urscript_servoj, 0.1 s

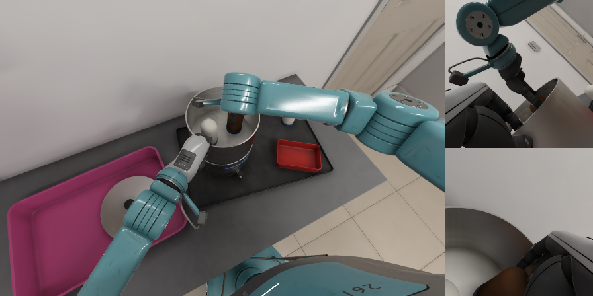R joints 69 7 -75 79 27 -101 96, 546 -50 228, 0 1 -100, 83 -56 0, 35, tips 15 13 124, 15 82 125, 6 44 74. L joints 17 37 -39 120 23 -31 16, 457 63 240, 46 -40 -79, -60 52 -61, 0, tips 16 -40 123, 16 -55 125, 7 -45 63. Torso joints 425. Base. Camera 227 112 707, 41 -16 -90, -32 -95 2
servoj([1.2010, 0.1265, -1.3135, 1.3707, 0.4747, -1.7609, 1.6725]) # right
rq_move(162) # right
set_thumb([0.015, 0.013, 0.124]) # right
set_index([0.015, 0.082, 0.125]) # right
set_middle([0.006, 0.044, 0.074]) # right
servoj([0.3050, 0.6374, -0.6866, 2.0978, 0.3954, -0.5380, 0.2798]) # left
rq_move(255) # left
set_thumb([0.016, -0.040, 0.123]) # left
set_index([0.016, -0.055, 0.125]) # left
set_middle([0.007, -0.045, 0.063]) # left
set_torso([0.425])
set_base([0.000, 0.000, 0.0000])

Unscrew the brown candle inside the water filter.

servoj([1.2440, -0.0585, -1.3070, 1.0553, 0.5201, -1.9254, 1.9820]) # right
rq_move(173) # right
set_thumb([0.015, 0.017, 0.124]) # right
set_index([0.015, 0.078, 0.125]) # right
servoj([0.3015, 0.6377, -0.6862, 2.0943, 0.3941, -0.5255, 0.2779]) # left
set_thumb([0.018, -0.055, 0.117]) # left
set_index([0.019, -0.038, 0.117]) # left
